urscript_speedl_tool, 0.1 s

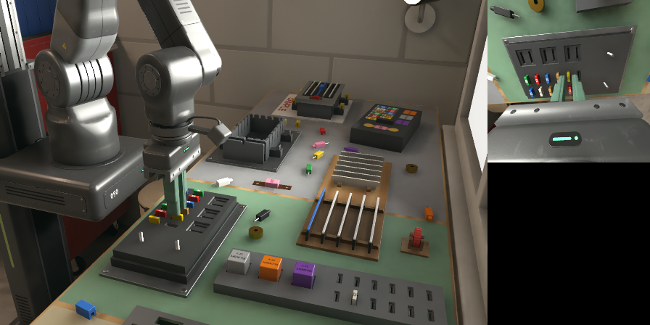R -113 402 673, 0 100 0, -33 0 -94, 13. Base. Camera 466, 0 43 90, 100 0 0

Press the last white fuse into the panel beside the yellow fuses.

speedl(in_tool([0.183, 0.034, -0.062, 0.00, 0.01, 0.53]), a=5)
rq_move(226)
set_base([0.000, 0.000, 0.00])
